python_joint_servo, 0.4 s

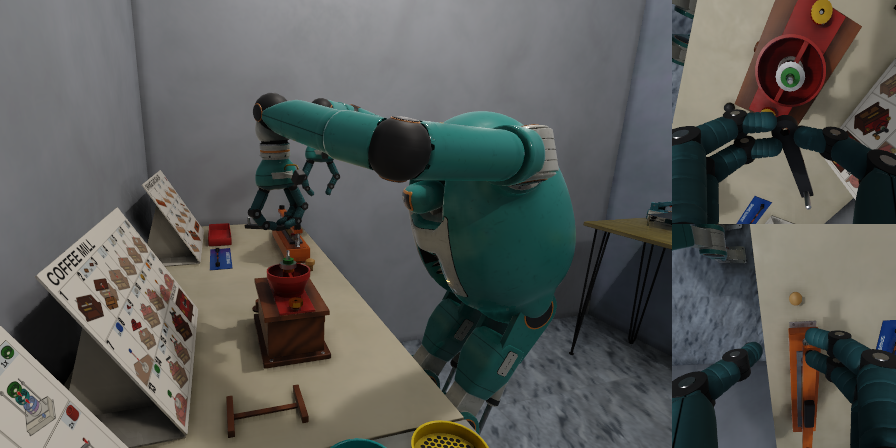R joints 93 101 -56 135 110 -90 59, 343 -293 255, 1 0 -100, 100 1 1, 38, tips 0 -28 145, 12 27 146, -12 27 146. L joints 105 45 -62 87 -85 100 90, 518 72 234, -4 -3 -100, 91 42 -5, 11, tips 0 17 129, 12 -14 131, -12 -9 131. Torso joints 428. Base. Camera 632 867 442, -28 -93 -24, -96 28 2
right.servo_j([1.630, 1.760, -0.969, 2.356, 1.914, -1.572, 1.029])
right.gripper.move(0.038)
right.move_thumb(0.000, -0.028, 0.145)
right.move_index(0.012, 0.027, 0.146)
right.move_middle(-0.012, 0.027, 0.146)
left.servo_j([1.832, 0.787, -1.087, 1.519, -1.490, 1.752, 1.575])
left.gripper.move(0.011)
left.move_thumb(0.000, 0.017, 0.129)
left.move_index(0.012, -0.014, 0.131)
left.move_middle(-0.012, -0.009, 0.131)
torso.move(0.428)
base.move(0.000, 0.000, 0.000)

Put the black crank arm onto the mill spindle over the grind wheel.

right.servo_j([1.628, 1.761, -0.970, 2.354, 1.913, -1.570, 1.025])
right.move_index(0.012, 0.026, 0.146)
left.servo_j([1.787, 0.861, -1.081, 1.590, -1.486, 1.735, 1.698])
left.gripper.move(0.000)
left.move_thumb(0.000, 0.005, 0.122)
left.move_index(0.012, 0.000, 0.123)
left.move_middle(-0.012, -0.004, 0.129)
